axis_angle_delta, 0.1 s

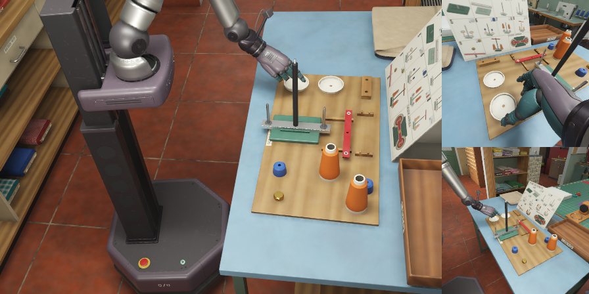R 530 98 89, 42 32 -85, 61 -79 1, 68, tips 15 -10 123, 15 102 125, 6 43 74, -10 40 66, -21 39 59. Base. Camera 465 -1248 1186, -10 68 -73, 99 3 -11

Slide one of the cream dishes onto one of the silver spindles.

position: 0.9 1.7 -2.9; rotation: 0.52 -0.62 0.59 3.2; gripper: 6.8; thumb: 0.0 0.0 0.0; index: 0.0 0.1 0.0; middle: 0.0 0.0 -0.1; ring: 0.0 0.0 0.0; little: 0.0 0.0 0.0
base: 0.0 0.0 0.0
